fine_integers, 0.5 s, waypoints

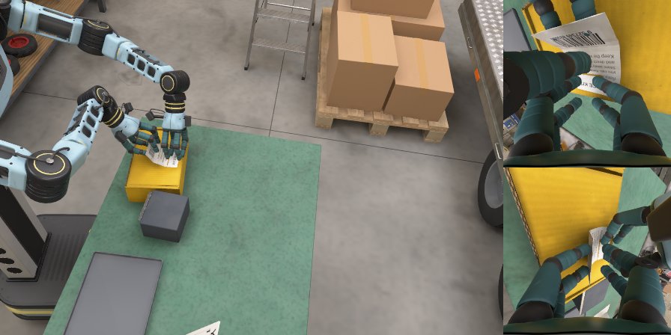R 487 3 118, 57 -6 -82, 82 -2 58, 14, tips 19 -2 130, 19 28 130, -19 29 131, -19 -4 129. L 566 -6 103, -2 -54 -84, 22 82 -53, 14, tips 19 15 131, 19 -16 131, -19 -16 131, -19 15 131. Base. Camera 721 -877 1135, 6 62 -78, 100 -3 6
48681,273,11844,18940,18146,5412,1418,1871,-216,13034,1857,2822,12950,-1857,2881,13080,-1857,-416,12941,56617,-576,10291,3410,29595,-8689,1393,1872,1460,13077,1857,-1553,13101,-1857,-1555,13115,-1857,1531,13129,0,0,0

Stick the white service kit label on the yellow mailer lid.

46422,385,11775,18944,18155,5403,1414,1868,-180,13020,1857,2860,12956,-1857,2950,13090,-1857,-390,12950,56707,-451,9640,3454,29553,-8653,3119,1875,3160,13477,1857,-1587,13112,-1857,-1586,13125,-1857,1519,13134,3,17,2
